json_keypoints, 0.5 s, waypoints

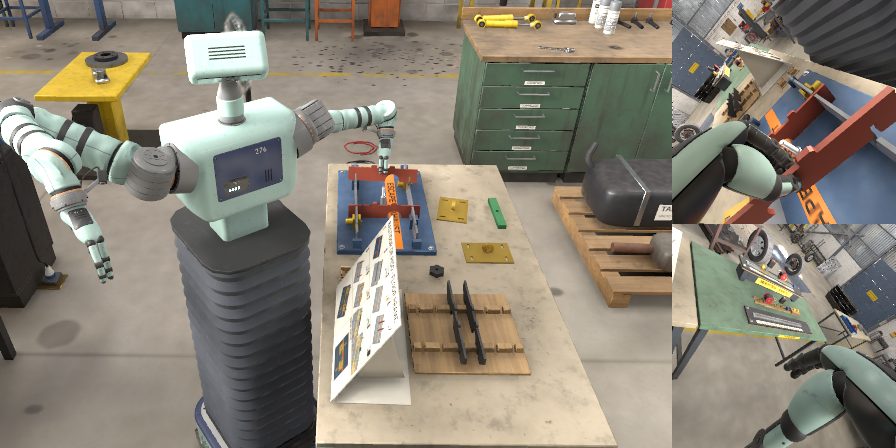R 255 -428 436, 0 0 -100, 100 0 0, 81, tips 13 -10 103, 18 89 104, 3 90 105. L -148 620 115, 0 -1 -100, -83 56 -1, 1, tips 12 -31 105, 18 -43 104, 4 -45 105. Base. Camera 1257 -578 1151, -67 48 -57, 58 82 0
{"right": {"points": [254.9, -427.8, 556.1, 204.7, -427.8, 436.0, 305.3, -427.8, 436.1], "thumb": [12.7, -10.4, 103.3], "index": [17.8, 89.1, 104.2], "middle": [3.4, 89.7, 105.3]}, "left": {"points": [-148.7, 621.2, 235.0, -156.9, 625.7, 114.9, -139.7, 614.3, 115.1], "thumb": [11.9, -31.0, 105.1], "index": [18.1, -43.0, 103.9], "middle": [3.8, -45.3, 105.2]}, "base": [0.0, 0.0, 0.000]}

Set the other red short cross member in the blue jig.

{"right": {"points": [255.3, -428.0, 555.9, 205.0, -428.0, 435.9, 305.6, -428.0, 435.9], "thumb": [12.7, -10.2, 103.3], "index": [17.8, 89.0, 104.3], "middle": [3.4, 89.6, 105.3]}, "left": {"points": [-146.1, 619.5, 236.3, -154.1, 623.9, 116.2, -137.3, 612.8, 116.4], "thumb": [15.8, -53.3, 96.0], "index": [16.0, -27.1, 95.0], "middle": [3.9, -38.3, 102.2]}, "base": [0.2, 0.0, 0.000]}
